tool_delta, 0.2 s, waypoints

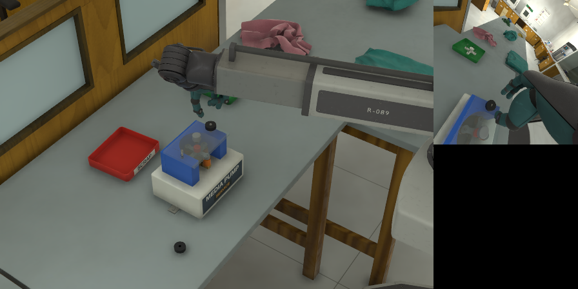R -41 1100 1346, 0 100 0, 71 0 70, 37, tips 15 21 122, 24 74 123, 6 74 123, -9 31 78, -18 32 70. Base. Camera 1337, -1 67 74, 100 2 0

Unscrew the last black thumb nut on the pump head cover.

R505508519500500513499t500500500i500500500m500500500r500500499l500500500 B500500500
